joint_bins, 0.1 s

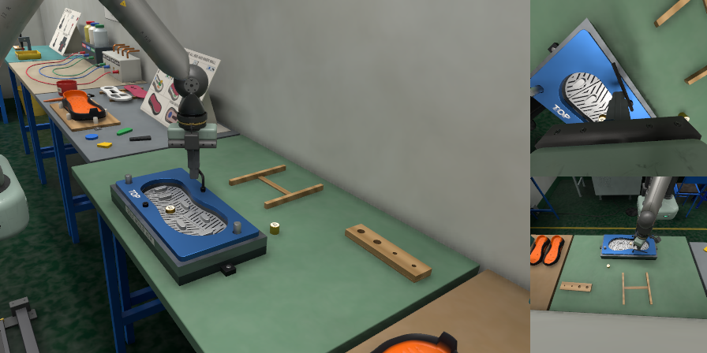R joints 7 32 -13 111 10 38 -84, 497 -141 92, 0 -1 -100, 85 -53 0, 0. Torso joints 520. Base. Camera 44 -1019 538, 55 72 -42, 81 -59 4

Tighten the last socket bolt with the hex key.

134 135 129 115 128 134 125 1 128 128 128 128
